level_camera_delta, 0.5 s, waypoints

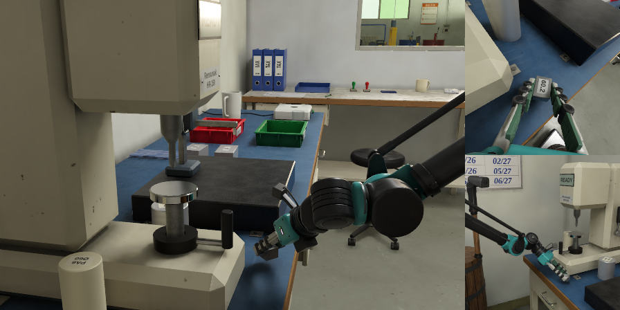R 78 464 936, -38 65 66, 86 0 51, 32. Camera 1450, 0 26 97, 100 0 0

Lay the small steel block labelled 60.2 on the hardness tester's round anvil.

R467354465500468501468
